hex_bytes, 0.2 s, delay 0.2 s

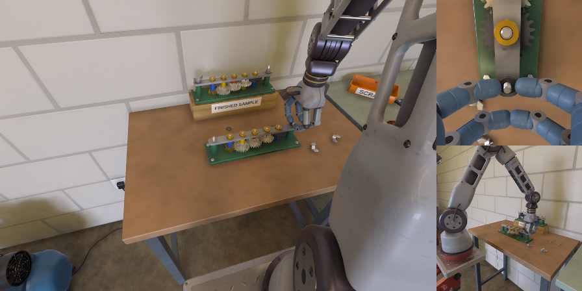R 253 435 490, 0 100 -1, -27 0 96, 13, tips 18 -15 130, 18 14 131, -18 7 130, -18 -5 130. Base. Head -15 48. Camera 497, 0 74 68, 100 0 0

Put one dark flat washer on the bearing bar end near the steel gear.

7FE80680A800800800E2D8007DA81380082D8138008278138007D9813800800800800800
